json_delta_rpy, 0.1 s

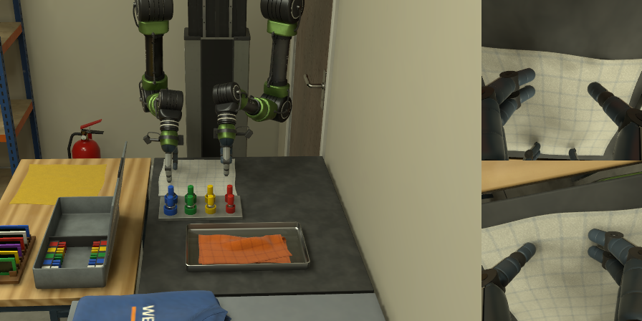R 404 -166 842, -1 0 -100, -100 7 1, 63, tips 0 -41 145, 12 40 147, -12 40 147. L 410 18 867, -1 0 -100, 100 -4 -1, 63, tips 0 41 145, 12 -39 146, -12 -40 146. Base. Camera 2284 -63 1868, -88 6 -46, 6 100 2

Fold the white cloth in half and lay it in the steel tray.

{"left": {"position": {"x": -0.7, "y": 0.8, "z": -2.3}, "grip": 0.51}}
